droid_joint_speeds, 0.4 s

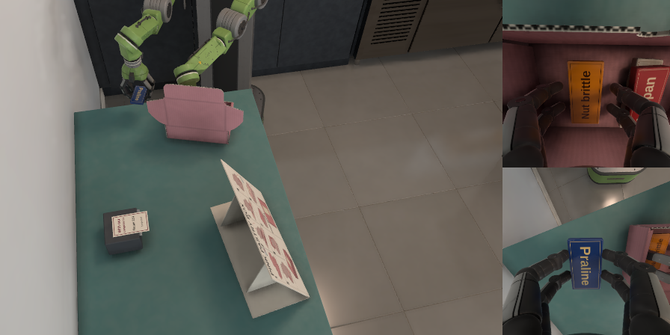R joints 5 12 64 35 57 -144 -39, 587 -241 125, 0 0 -100, -1 100 0, 45, tips 19 -31 147, 18 30 146, -18 30 146, -18 -32 146. L joints -24 41 23 27 36 -111 -30, 616 -41 19, 0 0 -100, 0 100 0, 69, tips 18 42 147, 18 -42 146, -18 -42 146, -18 41 146. Torso joints 665. Base. Camera 1857 274 1428, -60 -3 -80, -11 99 4

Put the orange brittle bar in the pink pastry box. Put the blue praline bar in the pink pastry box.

[-0.01, 0.01, -0.01, 0.00, -0.01, 0.01, 0.00, 0.76, 0.000, 0.000, 0.000, 0.000, 0.000, 0.000, 0.000, 0.000, 0.000, 0.000, 0.000, 0.000, 0.02, -0.17, 0.57, 0.07, 0.40, -0.71, 0.37, 0.46, 0.000, 0.000, 0.000, 0.000, 0.000, 0.000, 0.000, 0.000, 0.000, 0.000, 0.000, 0.000, 0.002, 0.000, 0.000, 0.000]
